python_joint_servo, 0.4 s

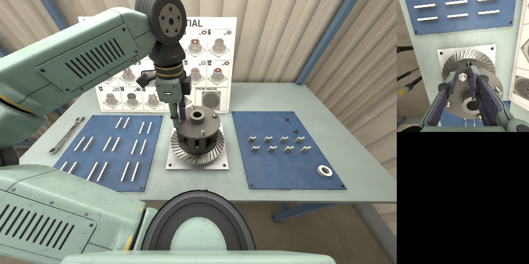R joints -82 112 56 122 52 103 -136, 535 66 164, 0 0 -100, 100 -10 0, 27. Torso joints 590. Base. Head 0 50. Camera 233 0 459, 64 0 -77, 0 -100 0
arm.servo_j([-1.437, 1.959, 0.983, 2.138, 0.912, 1.804, -2.371])
arm.gripper.move(0.027)
torso.move(0.590)
base.move(0.000, 0.000, 0.000)
head.move(0.001, 0.873)

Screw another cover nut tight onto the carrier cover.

arm.servo_j([-1.437, 1.962, 0.983, 2.136, 0.910, 1.803, -2.375])
arm.gripper.move(0.012)
